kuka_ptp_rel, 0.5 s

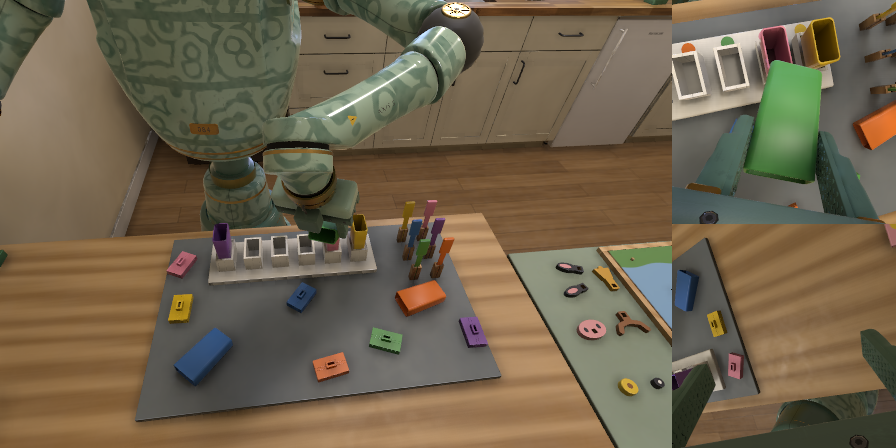R joints 25 38 0 122 118 -138 90, 427 -278 245, 30 38 -88, 0 -92 -39, 110. L joints 87 42 -95 92 136 -125 -102, 428 259 184, -31 17 -94, 31 95 7, 45. Torso joints 426. Base. Camera 850 251 626, -69 4 -72, 1 100 4

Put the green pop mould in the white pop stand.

R: PTP_REL {A1 -0.01, A2 -0.02, A3 0.03, A4 -0.06, A5 -0.01, A6 -0.01, A7 -0.06}
L: PTP_REL {A1 2.15, A2 9.17, A3 -2.52, A4 20.22, A5 -17.59, A6 17.25, A7 44.72}
L: GRIP(40.6)
